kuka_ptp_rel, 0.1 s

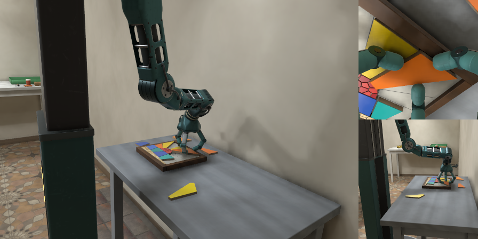R joints -22 7 76 40 -79 92, 372 190 824, 0 0 -100, 22 -98 0, 41, tips 0 -28 136, 24 14 136, -26 15 137. Torso joints 823. Base. Camera -176 -701 1230, 47 84 -25, 88 -48 4

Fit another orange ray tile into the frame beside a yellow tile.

PTP_REL {A1 0.10, A2 0.07, A3 -0.11, A4 0.01, A5 -0.28, A6 -0.40}
GRIP(26.0)
